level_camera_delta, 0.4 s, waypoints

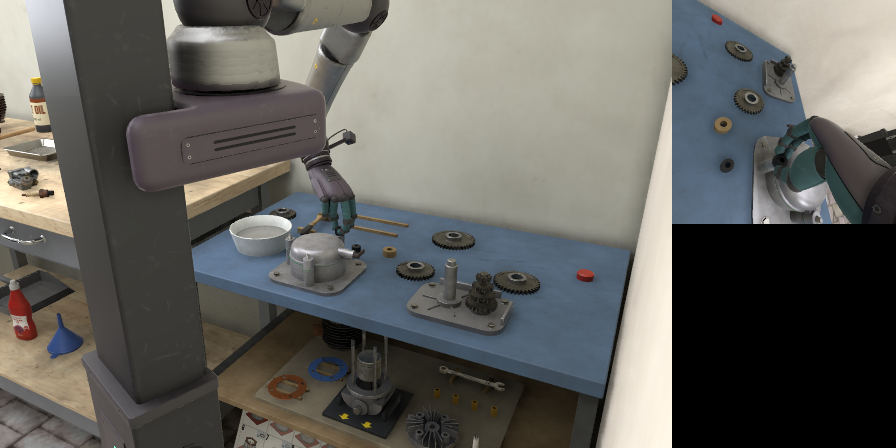R 3 485 1158, 1 100 0, 54 -1 -84, 13, tips 12 32 124, 24 59 124, 6 61 125, -10 43 56, -22 42 51. Base. Camera 572, -1 38 92, 100 1 0

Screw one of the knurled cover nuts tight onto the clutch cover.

R501500500500596502487t507528489i498490496m500489495r500500500l500500501 B500500500
